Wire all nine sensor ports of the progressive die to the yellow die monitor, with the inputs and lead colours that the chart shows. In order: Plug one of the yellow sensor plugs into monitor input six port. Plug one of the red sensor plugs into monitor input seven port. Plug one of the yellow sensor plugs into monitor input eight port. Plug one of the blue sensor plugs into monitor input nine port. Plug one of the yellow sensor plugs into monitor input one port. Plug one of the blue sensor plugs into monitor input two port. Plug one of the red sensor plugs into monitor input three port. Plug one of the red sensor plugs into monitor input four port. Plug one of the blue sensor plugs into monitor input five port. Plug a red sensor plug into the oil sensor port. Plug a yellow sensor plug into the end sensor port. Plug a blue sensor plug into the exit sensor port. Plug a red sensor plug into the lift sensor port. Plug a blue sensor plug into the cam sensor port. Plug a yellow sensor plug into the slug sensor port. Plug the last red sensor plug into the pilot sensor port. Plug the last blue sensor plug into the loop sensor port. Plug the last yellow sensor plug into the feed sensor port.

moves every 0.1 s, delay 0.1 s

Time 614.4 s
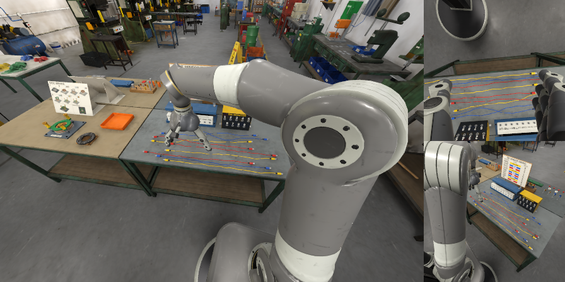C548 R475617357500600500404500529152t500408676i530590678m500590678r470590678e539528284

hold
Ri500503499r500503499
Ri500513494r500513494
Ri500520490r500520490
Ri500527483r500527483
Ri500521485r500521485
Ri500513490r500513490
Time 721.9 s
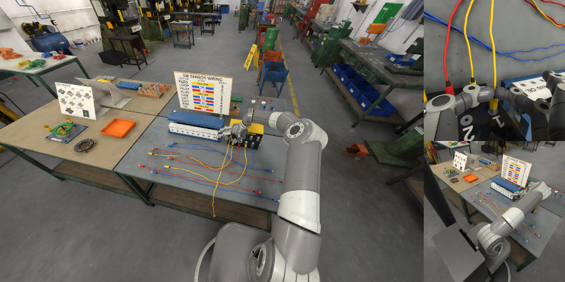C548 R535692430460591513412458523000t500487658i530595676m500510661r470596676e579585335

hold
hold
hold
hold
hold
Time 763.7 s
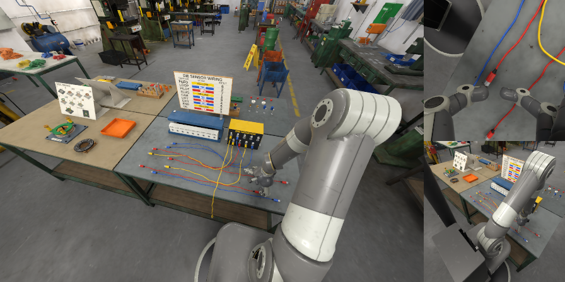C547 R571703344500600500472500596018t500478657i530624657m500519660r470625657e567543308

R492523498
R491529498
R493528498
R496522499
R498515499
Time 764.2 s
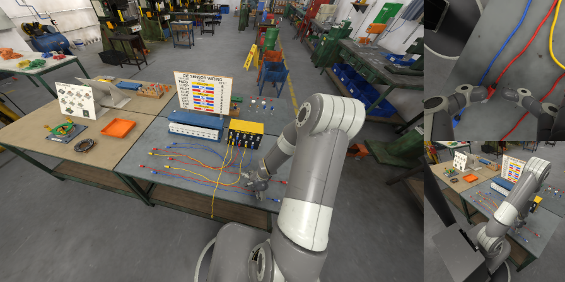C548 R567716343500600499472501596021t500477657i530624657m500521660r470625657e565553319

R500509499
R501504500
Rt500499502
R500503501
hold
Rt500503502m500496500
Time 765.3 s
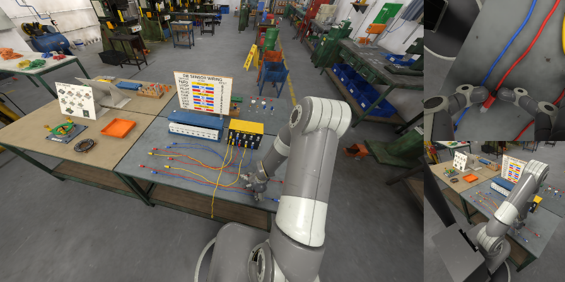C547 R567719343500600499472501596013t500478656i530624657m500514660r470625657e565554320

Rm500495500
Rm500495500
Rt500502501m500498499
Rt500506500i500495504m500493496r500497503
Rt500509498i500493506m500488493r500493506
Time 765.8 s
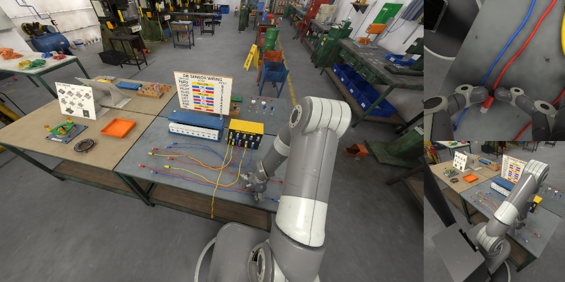C547 R567719343500600499472501596008t500478656i530623658m500510659r470624658e565554321

Rt500509497i500492506m500487492r500492507
R500502501t500509498i500492506m500489494r500492506
R500500500i500492506r500492506
R500497499500500499500t500508498i500492506m500490495r500492506
R500490500t500508497i500492505m500488494r500492506
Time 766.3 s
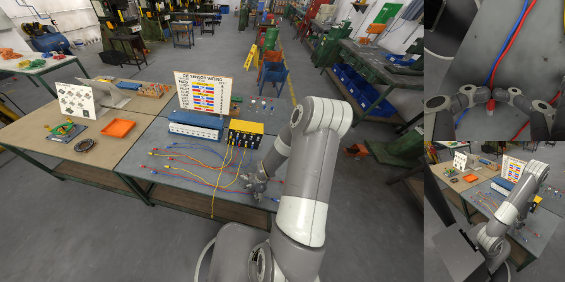C548 R567719343500600501472499596000t500483656i530615665m500506658r470615665e565553320

R499483504500498500500i500492505r500492505
R498478512501495501500t500506498i500492505m500491495r500492505
R497477519503492501500t500505499i500492505m500492496r500492505
R496479528505488501500t500506498i500492505m500491495r500492505
R494481534505486502500t500507497i500491504m500489494
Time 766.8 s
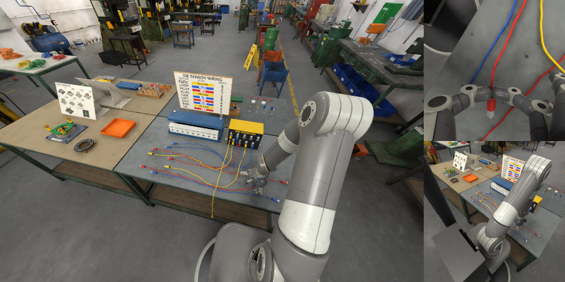C547 R566708351499600506460494592000t500484657i530602673m500506660r470603673e566546312

R494484537505484503500t500508496i500493503m500487492r500498501
R495486538506484504500t500509495i500495502m500486491
R494487539507484504500
R494487539506484504500m500485491r500499500
R494487539506484505500
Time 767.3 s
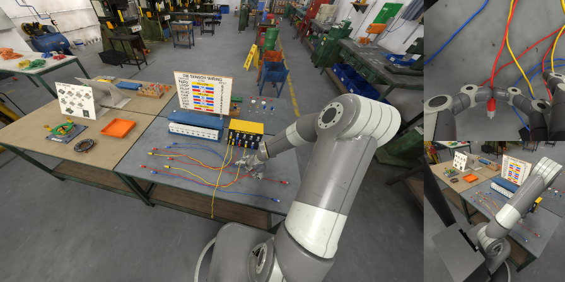C547 R562700373490598514435483574000t500484657i530595676m500506660r470600674e578549310

R494487539506484506500r500498501
R495486539506483506500r500497501
R495487540505484506500
R494487540504484506500
R494488539504484506500r500498501
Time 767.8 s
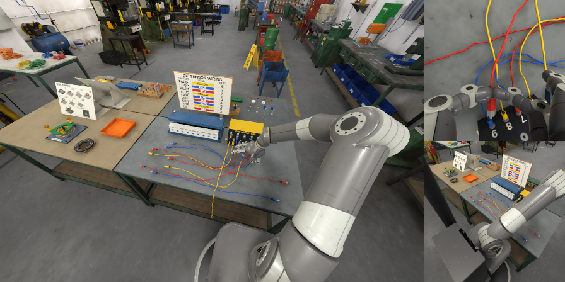C548 R558692395475595517418470548000t500484658i530595676m500506660r470596676e593560312

R495489538504485506500
R496492537504486506500
R497498534503488506500
R498504529502491504500
R500509522501495502500
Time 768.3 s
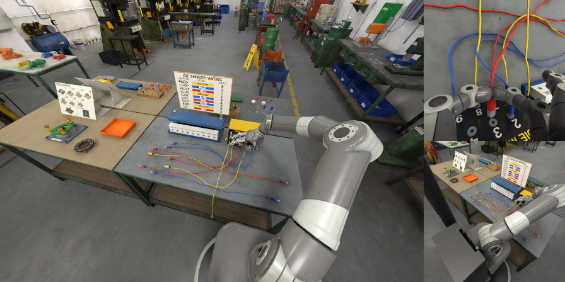C548 R556689414461591514412459525000t500484658i530595676m500506660r470595677e599577320

R501512515501498501500t500508496m500487492
R502511509t500506498i500499501m500491495r500499500
R502507505t500505498m500493496
R501503502
Rr500501500
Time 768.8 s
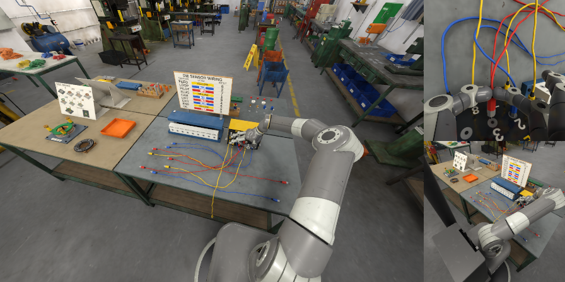C548 R557694419460591514412458523000t500484658i530594677m500506661r470593677e598583324

hold
hold
R499501506499499500500
R499501511499497501500
R499501510499498501500
R501501506
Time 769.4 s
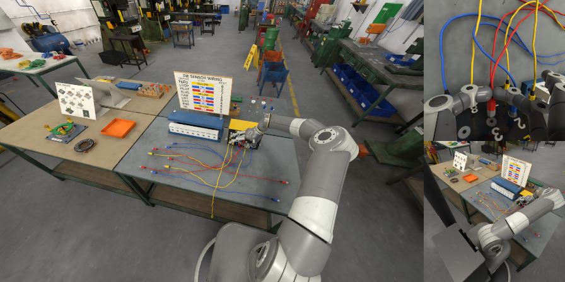C548 R557694421459591512412458521000t500484658i530594677m500506661r470595677e597587326

R502499505
R501499505
R502497505
R503494505t500506497i500501499m500491494
R504493506t500507496m500489493
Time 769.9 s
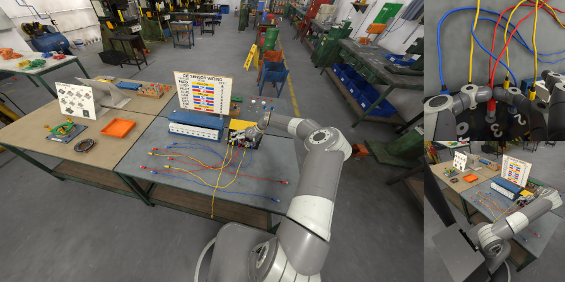C547 R557694424459591511412458522000t500484658i530594677m500506661r470595677e596588328

R505493507t500508496m500488493
R505495509t500509495m500486491
R505497510t500510494m500485490
R504499509t500511494m500484490
R503499506
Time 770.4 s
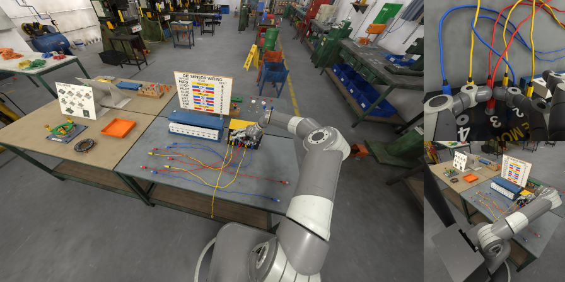C547 R558692425459590511412457522000t500484659i530595676m500506661r470595677e595589329

R502499503
R502499501
R501499499
R500499498
R500499498
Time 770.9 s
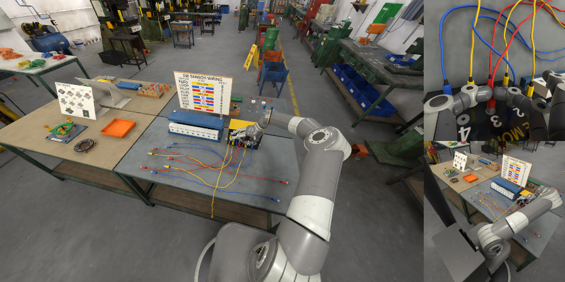C548 R558692425459591512412458522000t500484659i530595676m500506661r470595677e596587327

hold
hold
Rt500509494i500503499m500486490r500503498
Rt500503497i500513493m500496495r500514492
Rt500496499i500521488m500508498r500517491
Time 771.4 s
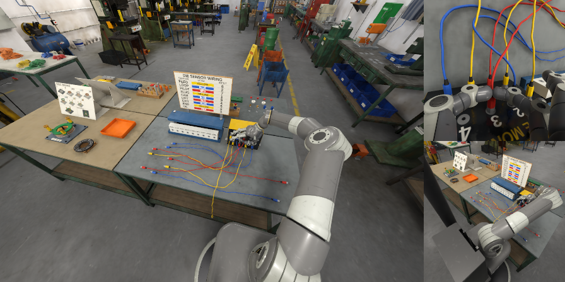C548 R558692425459591512412458521000t500484659i530597675m500506661r470596676e596587327

Rt500494500i500522486m500513499r500521486
Rt500494500i500518487m500514500r500517488
Rm500507501r500512490
Rt500499499
hold
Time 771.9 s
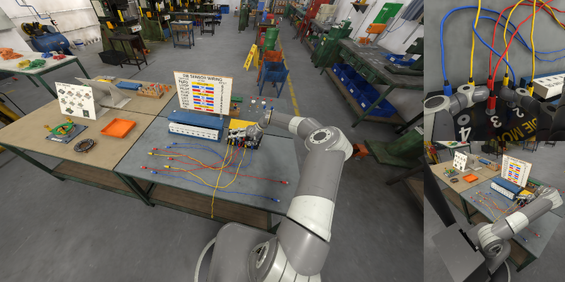C548 R558692424459591512412458521018t500479658i530624658m500520660r470623659e596587327

R499499499r500503497
R499497497r500503497
R499492494500500499500r500503497
R498486490499500497500
R499483484498501494500r500503497
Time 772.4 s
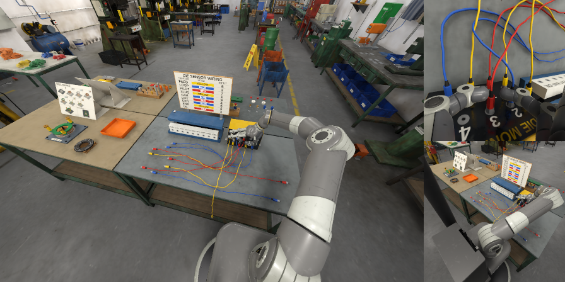C548 R558689422460591512412459522018t500479657i530625657m500520660r470618663e595582325

R502483479497503493500r500503497
R510488475496506492500
R519495472496509492500r500505496
R526502470497512493500
R532508469497515495500r500506495
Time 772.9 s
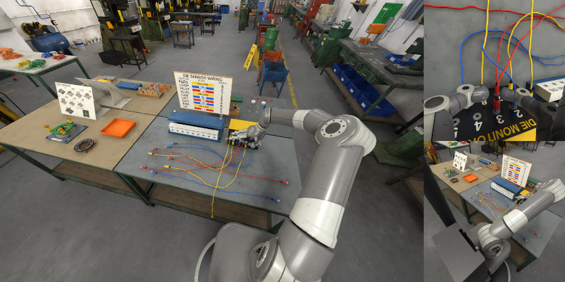C548 R564684409474596510410472534018t500479657i530625657m500520660r470617663e593565317

R535512468497516495500r500505496
R536513468497516496500r500505496
R535512469497516496500
R536512469496517496500
R535513468496517496500e502492489
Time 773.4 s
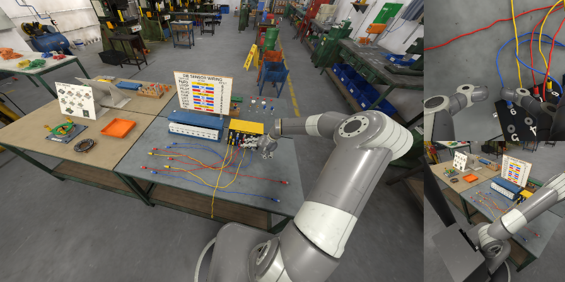C547 R583690392486598512423482562018t500479657i530625657m500520660r470623658e594557308

R536513469496516496500r500502498e503494490
R536513469496516496500e502495493
R536512469496517496500
R536513469495517497500
R535513469495516498500r500503497
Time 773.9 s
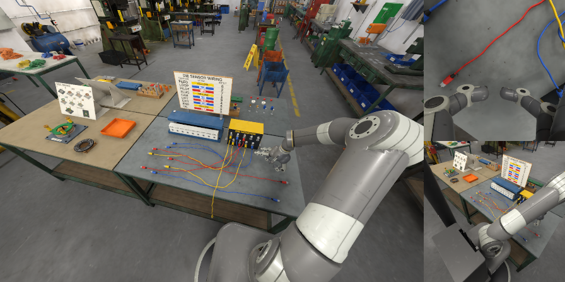C548 R603697374496600507447492584018t500479657i530625657m500520660r470623659e596555304

R533512472496515498500
R528510476496513498500
R521507481497510498500
R514505488498506498500
R508503493498503499500
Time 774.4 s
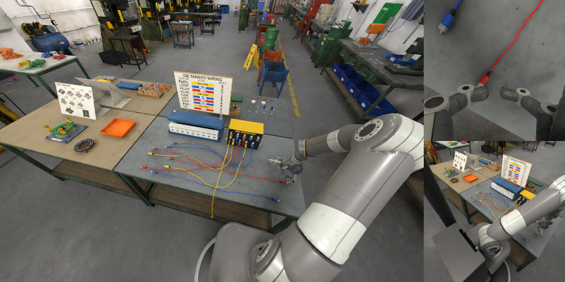C548 R618703361500600501469499595018t500479657i530625657m500520660r470622659e598556303

R503501497
hold
hold
hold
R498506500t500498501m500502500
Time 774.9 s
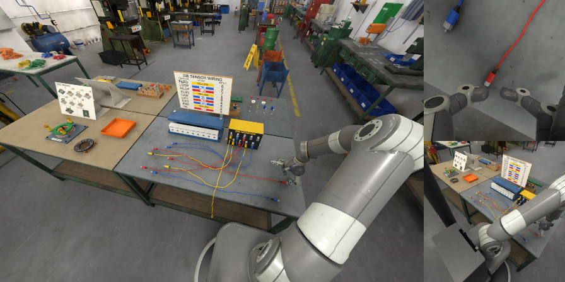C548 R620703360500600500470500595018t500479657i530625657m500520660r470622659e599556303

R495514499
R492522498500499500500
R491528498t500499500
R493527498
R496522498
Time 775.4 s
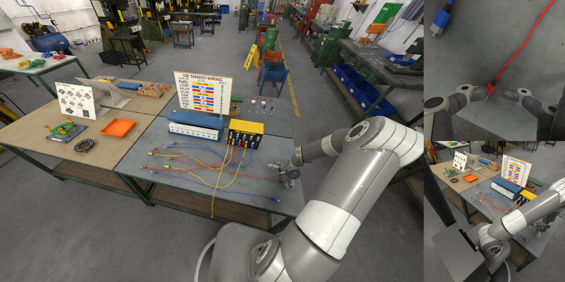C548 R616715359500600500469500595021t500477658i530625657m500521660r470622659e600563308

R499515499
R500509500
R500504500
hold
hold
Rt500505500m500495500r500502498
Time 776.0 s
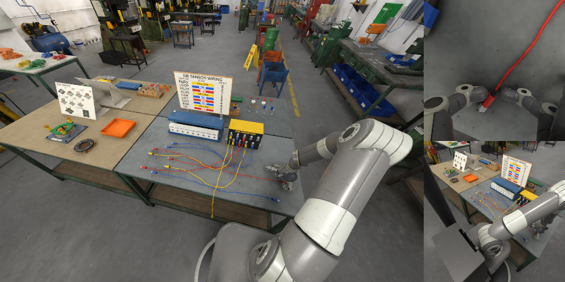C547 R616719359500600500469500595021t500477658i530625657m500521660r470622659e600565311

hold
R500502500
Rt500503501m500496501
Rm500496501
Rt500498500m500500501
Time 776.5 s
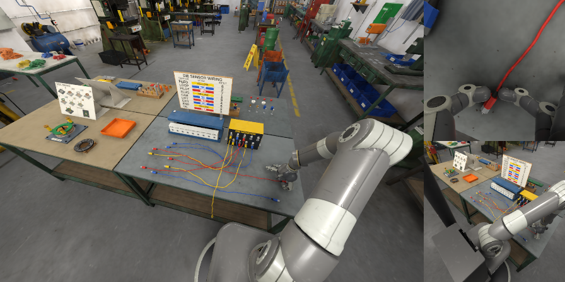C547 R616719359500600500469500595011t500482658i530625657m500516660r470622660e600565311

Rt500501498i500498501m500496497r500502498
Rt500504497i500495505m500492495r500498502
Rt500507496i500493506m500488493r500494505
Ri500492506m500491495r500491507
R500500499t500507498i500492506m500491497r500490508
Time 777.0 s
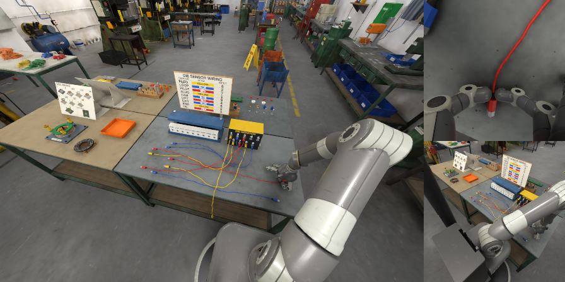C548 R616720359500600501469499595002t500484655i530621660m500509656r470621661e601565310

R500497498i500492506
R499493499499499500500t500507498i500492506m500490496r500492506
R498487501t500508497i500492505m500489495r500492505
R495481505500497500500t500507497i500492505m500491496r500495503
R489477511502494500500t500504499i500492505m500494498r500495503
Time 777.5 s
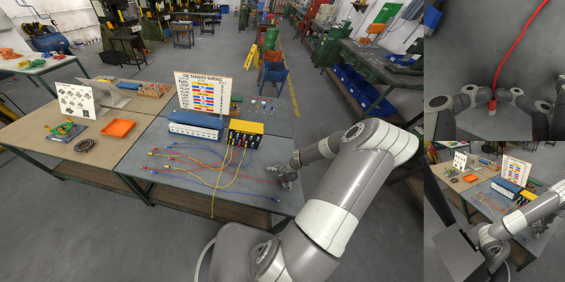C548 R615715359500600501467499595001t500486657i530609669m500509658r470609670e599562308

R484477516504491501500i500492505m500495499r500493504
R479479522505487502500i500492505m500494497
R475482526506485503500t500506497i500494503m500492496
R473485528506485504500t500507497m500491495r500496502
R473486528506484504500t500507496m500489494
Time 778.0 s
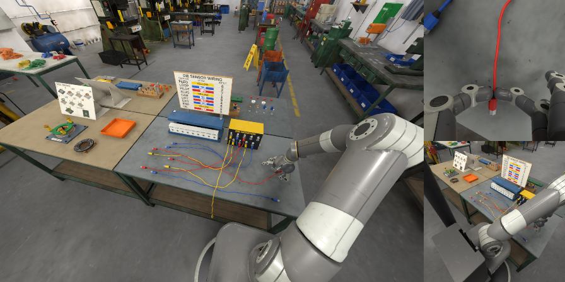C548 R604704371496599510448490584001t500486658i530598675m500510659r470601674e598557304

R474487528506484504500t500508496i500498501m500488494r500497501
R474487529506484505500t500509495i500497501m500487492r500498501
R473486529506484505500r500497501
R473486529505484505500r500497501
R473487528505485506500m500487493
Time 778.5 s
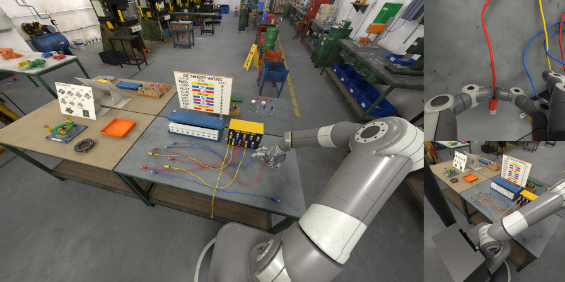C548 R589696387484597517426477563000t500486658i530594677m500510659r470597676e602561305

R473487529505485506500
R474486529504484507500
R474487529504484507500
R476490528504486506500
R480495526503488505500
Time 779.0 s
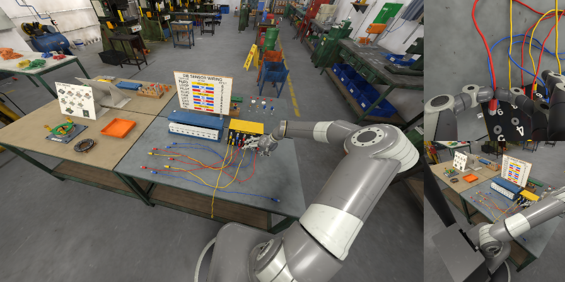C548 R574689403468593517414464536000t500486658i530594676m500510659r470595676e606571310

R485501524502490505500
R491507521501494503500
R497511516501497502500
R500511511t500507496m500489494r500499500
R501509507t500505498i500499500m500493497
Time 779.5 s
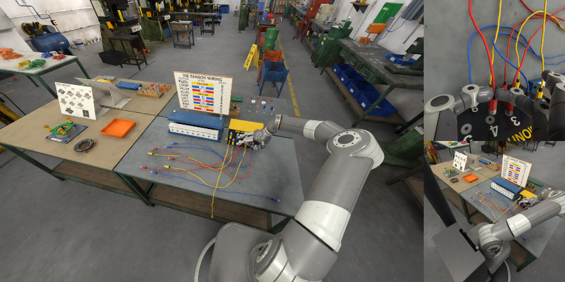C548 R569691414460591514412458523000t500486658i530594676m500510659r470595676e605583318

R501505503t500504498m500494497
R500502501
Ri500501500
hold
hold
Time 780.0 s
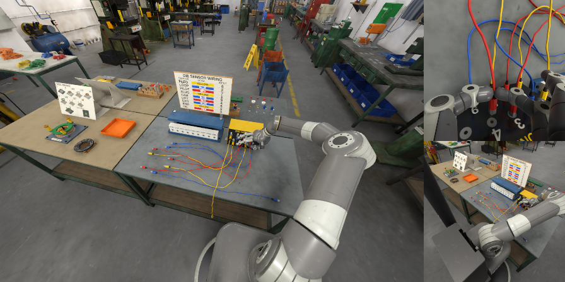C548 R569694416460590514413457523001t500486658i530594676m500510660r470594676e605584319

R502498504501501499500
R503497508502501499500
R502498508
R501499506
R501500505
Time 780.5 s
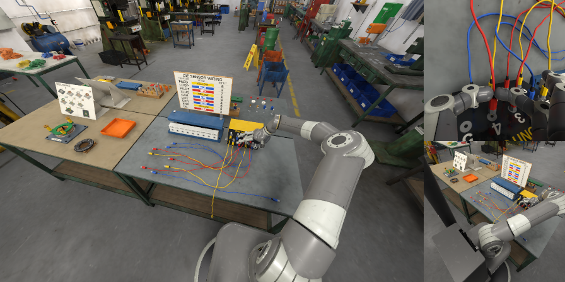C548 R570693419461591516412458523001t500486658i530594677m500510660r470594676e604585320

R501500505
R502500505
R503499505t500505497m500493496r500501500
R504498506t500506497m500491496
R504497507t500507496m500490494
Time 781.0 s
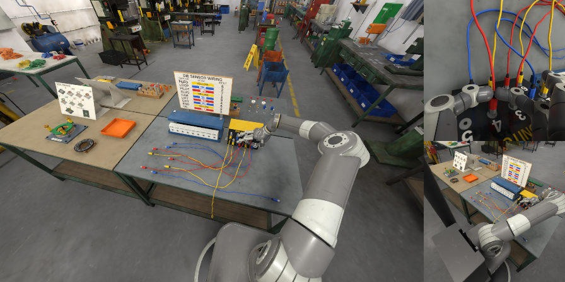C547 R570693421461590516412458523001t500486658i530594677m500510660r470595676e604586322

R504498508t500508496m500488494
R504499509t500508495m500487493
Rt500509495m500486492
hold
R502498503
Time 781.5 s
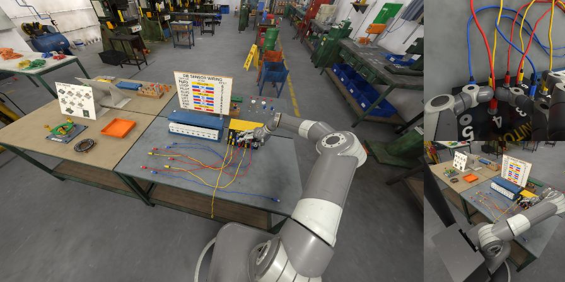C547 R571692422461590516412458523000t500486658i530594677m500510660r470595676e603587322

R501499500
R501499499
R501499498
R500499498
R500499498
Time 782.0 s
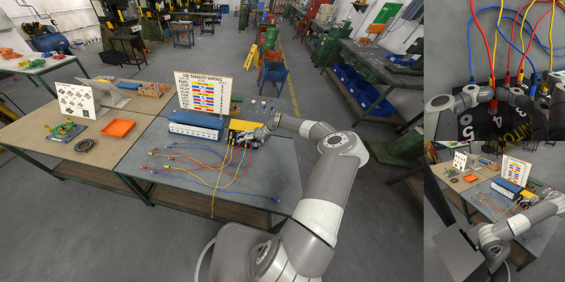C548 R571692421461591516412458523000t500487658i530594677m500510660r470595676e603586321

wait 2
Rt500507495i500503498m500488493r500503499
Rt500501497i500515492m500496496r500514493
Rt500494500i500521488m500506500r500524485
Rt500492501i500519488m500509501r500522485
Rt500492501i500516489m500510501r500515489
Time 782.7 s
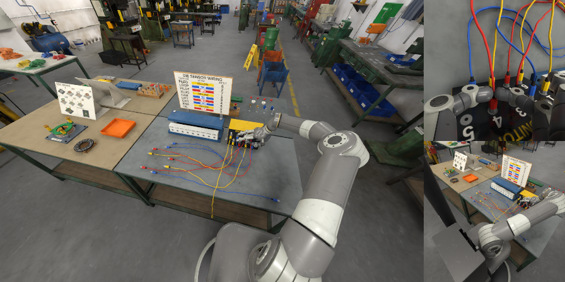C548 R571692421461591516412458523005t500484657i530611668m500512659r470613666e604586321

Rt500496500i500511491m500506500r500509493
Rm500502500
hold
R500498499
R499496497
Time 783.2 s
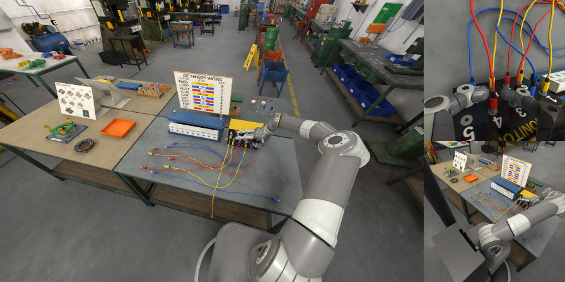C548 R571692421461591516412458523018t500478658i530624657m500520660r470625657e604586321

R498492494499500498500
R497487490498500497500
R497483484496501495500
R499483476495503493500
R502487469495505493500e493468485
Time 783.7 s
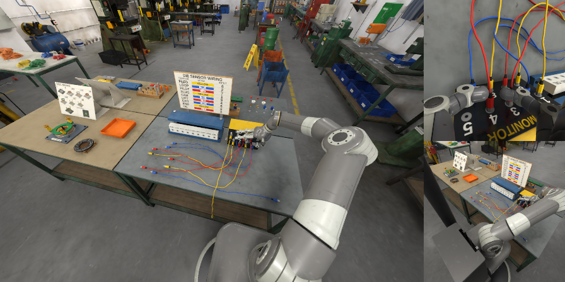C548 R570686415466593513410464526018t500478658i530624657m500520660r470625657e600574317

R507495463495509493500e495469481
R511503459495513494500
R513508456496516495500
R515511455497517495500
R516512454497517496500
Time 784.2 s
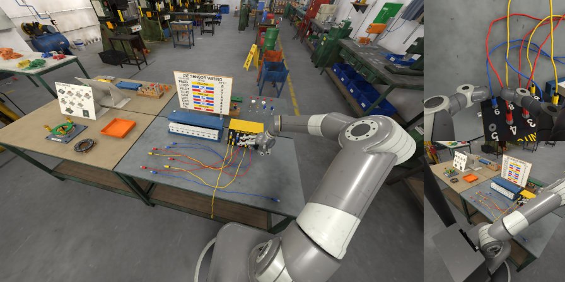C548 R575686393480597512416477549018t500478658i530624657m500520660r470625657e597557306

R516512454496517496500
R515512455496517496500
R514512455496517496500
R515512455496517497500
R516512455496517497500
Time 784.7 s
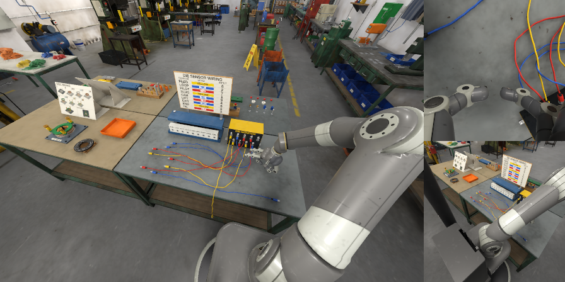C548 R584693368491599511436486575018t500478658i530624657m500520660r470625657e591547298

R516513455495517497500
R515512455495516497500
R516512455495517497500
R515511458495516498500
R513510464496513498500
